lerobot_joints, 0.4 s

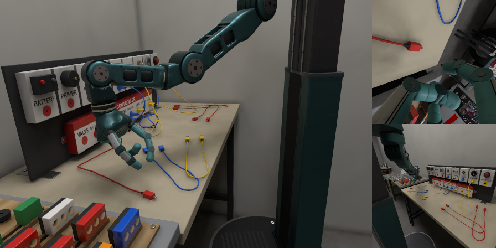R joints -34 53 46 5 -102 -112, 446 377 93, -59 38 -71, -59 39 71, 33, tips 0 27 114, 21 12 153, -20 12 152. Torso joints 640. Base. Camera 312 963 372, 3 -95 -30, -100 -1 -5
{"j1.pos": -34.4, "j2.pos": 53.3, "j3.pos": 46.2, "j4.pos": 4.6, "j5.pos": -101.5, "j6.pos": -111.5, "grip.pos": 22, "thumb_x.pos": 0.0, "thumb_y.pos": 27.2, "thumb_z.pos": 113.9, "index_x.pos": 20.7, "index_y.pos": 12.0, "index_z.pos": 152.5, "middle_x.pos": -20.4, "middle_y.pos": 11.8, "middle_z.pos": 152.5, "t1.pos": 640.1, "forward.pos": 0.0, "left.pos": 0.0, "turn_left.pos": 0.0}

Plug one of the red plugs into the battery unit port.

{"j1.pos": -34.4, "j2.pos": 53.4, "j3.pos": 48.1, "j4.pos": 4.6, "j5.pos": -103.5, "j6.pos": -111.3, "grip.pos": 22, "thumb_x.pos": 0.0, "thumb_y.pos": 27.2, "thumb_z.pos": 113.1, "index_x.pos": 20.3, "index_y.pos": 12.0, "index_z.pos": 152.0, "middle_x.pos": -21.3, "middle_y.pos": 11.9, "middle_z.pos": 151.9, "t1.pos": 601.0, "forward.pos": 0.0, "left.pos": 0.0, "turn_left.pos": 0.0}
